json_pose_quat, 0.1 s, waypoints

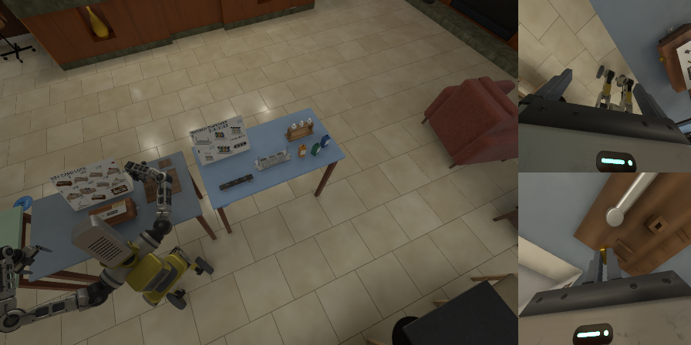R 540 -364 71, 0 0 -100, -92 -39 0, 9. L 400 300 335, 0 0 -100, 20 -98 0, 110. Base. Camera -641 -262 1642, 30 -38 -87, -79 -61 -1
{"right": {"position": [0.540, -0.364, 0.071], "rotation": [0.002, 0.833, -0.554, -0.001], "gripper": 0.009}, "left": {"position": [0.400, 0.300, 0.335], "rotation": [0.002, -0.995, -0.101, -0.002], "gripper": 0.110}, "base": [0.000, 0.000, 0.000]}

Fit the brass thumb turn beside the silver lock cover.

{"right": {"position": [0.536, -0.305, 0.101], "rotation": [-0.001, 0.863, -0.506, -0.002], "gripper": 0.000}, "left": {"position": [0.400, 0.299, 0.335], "rotation": [0.002, -0.995, -0.096, 0.001]}}
